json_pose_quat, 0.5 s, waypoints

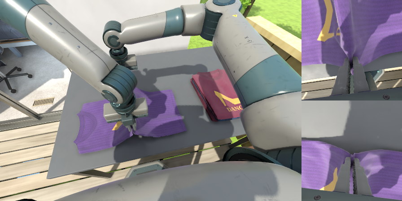R 559 18 926, 0 0 -100, -1 -100 0, 7. L 325 19 927, 0 0 -100, -1 -100 0, 7. Base. Head -12 55. Camera 124 -15 1395, 56 -12 -82, -21 -98 0
{"right": {"position": [0.559, 0.018, 0.926], "rotation": [0.001, 1.000, -0.007, 0.002], "gripper": 0.007}, "left": {"position": [0.325, 0.019, 0.927], "rotation": [0.000, -1.000, 0.006, -0.001], "gripper": 0.007}, "base": [0.000, 0.000, 0.000], "head": [-0.211, 0.962]}

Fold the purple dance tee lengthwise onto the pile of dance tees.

{"right": {"position": [0.559, 0.019, 0.976], "rotation": [0.002, 1.000, -0.007, 0.001], "gripper": 0.006}, "left": {"position": [0.325, 0.018, 0.977], "rotation": [0.001, -1.000, 0.006, -0.001], "gripper": 0.004}, "head": [-0.213, 0.960]}
